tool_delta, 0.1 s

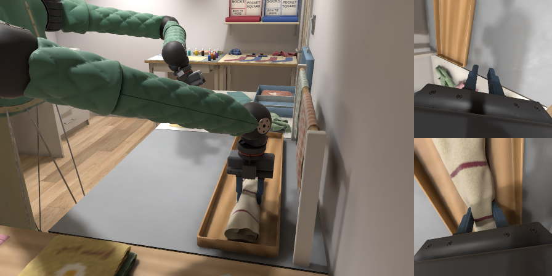R 104 465 733, 0 100 0, 97 0 -23, 39. L -30 353 1167, 41 90 -10, -88 43 20, 23. Base. Camera 494, 0 38 93, 100 1 0

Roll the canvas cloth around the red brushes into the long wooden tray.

R500500501500500500497 L500500500 B500500500
